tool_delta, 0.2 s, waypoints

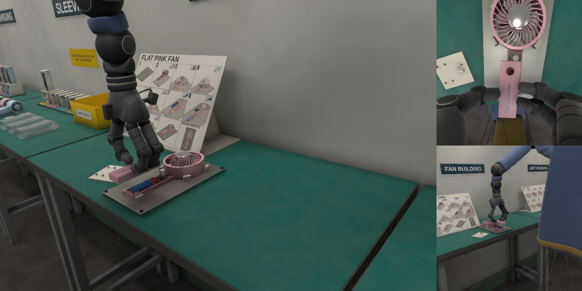R -209 305 687, -1 100 -1, 73 0 -69, 28, tips 0 -27 158, 15 24 160, -15 24 160. Base. Camera 376, -3 36 93, 100 7 0

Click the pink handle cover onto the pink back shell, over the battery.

R497509505499500498485t500504498i500496499m500497499 B500500500
